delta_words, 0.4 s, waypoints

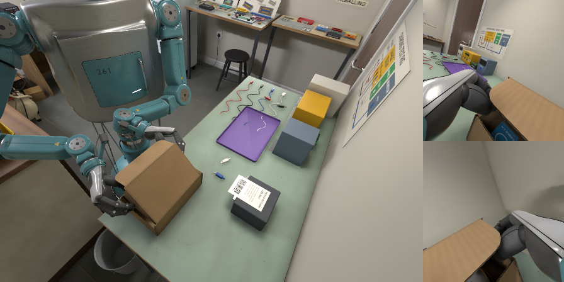R -183 541 246, 89 42 -16, -12 -13 -98, 16, tips 15 31 124, 21 62 125, 4 62 125. L -76 542 413, 52 41 -75, -84 13 -52, 0, tips 17 -40 124, 18 -54 126, 4 -52 124. Base. Camera 644, 5 74 67, 100 -7 0

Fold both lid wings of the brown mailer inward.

R left 23 away 7 open 27t500483500i500517500m500516500 L down 3 cw 1t492482492i501519492m500502499 B500500500
